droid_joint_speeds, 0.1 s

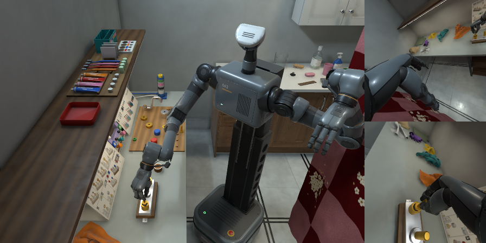R joints 32 19 -34 83 17 -64 30, 670 -88 131, 1 4 -100, 98 20 2, 0, tips 17 37 123, 24 56 125, 6 51 123, -14 43 57. L joints -24 67 89 135 107 -114 23, 266 441 545, 0 0 -100, -100 0 0, 96, tips 17 13 122, 29 -106 123, 6 -107 125, -18 -107 121. Torso joints 775. Base. Camera 1124 594 1158, -58 -56 -60, -69 72 0

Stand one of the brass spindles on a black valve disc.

[-0.01, -0.02, -0.02, -0.04, -0.02, 0.04, 0.00, 1.00, 0.000, 0.000, 0.000, 0.000, 0.000, 0.000, 0.000, 0.000, 0.000, 0.000, 0.000, 0.000, 0.00, 0.00, -0.01, -0.01, -0.01, 0.01, -0.01, 0.00, 0.000, 0.000, 0.000, 0.000, 0.000, 0.000, 0.000, 0.000, 0.000, 0.000, 0.000, 0.000, 0.000, 0.000, 0.000, 0.00]
